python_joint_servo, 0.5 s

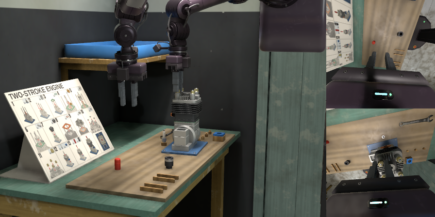R joints 98 44 -110 103 -74 2 153, 470 -201 238, 0 0 -100, -9 -100 0, 21. L joints 102 28 -120 90 -60 13 -114, 522 118 233, 1 -11 -99, -100 -5 0, 26. Torso joints 856. Base. Camera -92 1473 475, 34 -92 -17, -94 -35 0
right.servo_j([1.703, 0.767, -1.923, 1.792, -1.295, 0.036, 2.671])
right.gripper.move(0.021)
left.servo_j([1.789, 0.491, -2.092, 1.577, -1.049, 0.232, -1.990])
left.gripper.move(0.026)
torso.move(0.856)
base.move(0.000, 0.000, 0.000)

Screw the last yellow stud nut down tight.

right.servo_j([1.737, 0.757, -1.980, 1.798, -1.252, 0.051, 2.108])
left.servo_j([1.782, 0.489, -2.095, 1.573, -1.043, 0.227, -1.991])
torso.move(0.860)
